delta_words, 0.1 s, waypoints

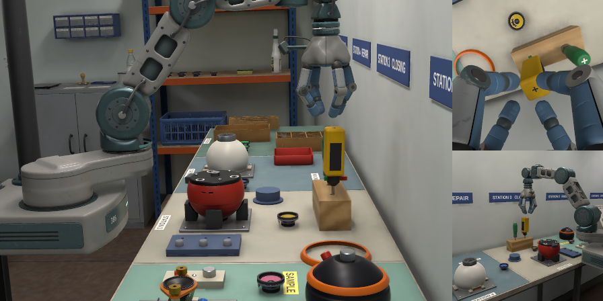R 215 196 1368, 0 100 0, 94 0 35, 35, tips 0 -26 158, 28 0 158, 0 28 158, -28 0 158. Base. Camera 467, -1 20 98, 100 4 0

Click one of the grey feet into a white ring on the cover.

R left 43 down 8 near 29 tipaway 0 close 22t500511496i484500494m500483494r516500494 B500500500
